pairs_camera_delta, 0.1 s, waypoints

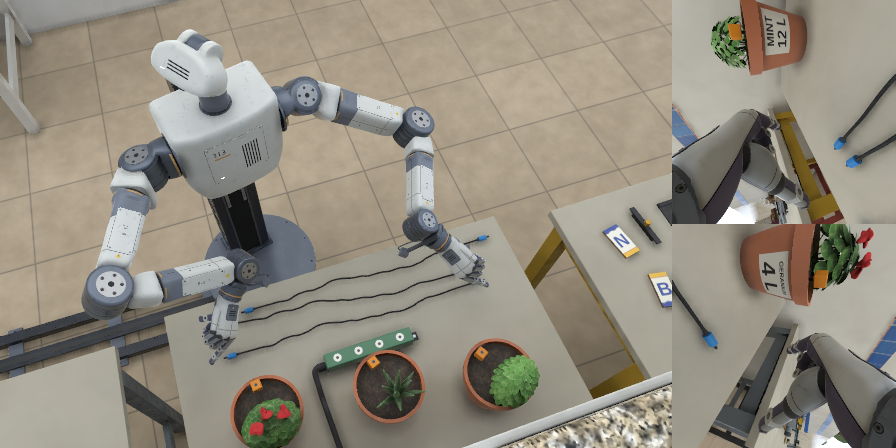R -330 297 1443, -72 54 45, 33 82 -46, 72, tips 15 -12 123, 15 106 124, 6 44 74, -10 40 66, -21 39 60. L 386 116 1552, 73 9 68, -33 -82 47, 72, tips 15 12 123, 15 -106 124, 6 -44 75, -10 -40 66, -21 -39 60. Base. Camera 1540, -1 -49 -87

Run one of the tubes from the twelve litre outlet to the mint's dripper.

R: position x=+0 y=+0 z=+0 rotation rx=-0.2 ry=+0.7 rz=-0.4 grip=-1 thumb thumb_x=+0 thumb_y=+0 thumb_z=+0 index index_x=+0 index_y=+0 index_z=+0 middle middle_x=+0 middle_y=+0 middle_z=+1 ring ring_x=+0 ring_y=+0 ring_z=+0 little little_x=+0 little_y=+0 little_z=+1 | L: position x=+1 y=+0 z=+0 grip=-1 thumb thumb_x=+0 thumb_y=+0 thumb_z=+0 index index_x=+0 index_y=+0 index_z=+0 middle middle_x=+0 middle_y=+1 middle_z=+1 ring ring_x=+0 ring_y=+0 ring_z=+0 little little_x=+0 little_y=+0 little_z=+1 | base forward=+0 left=+0 turn_left=+0.0
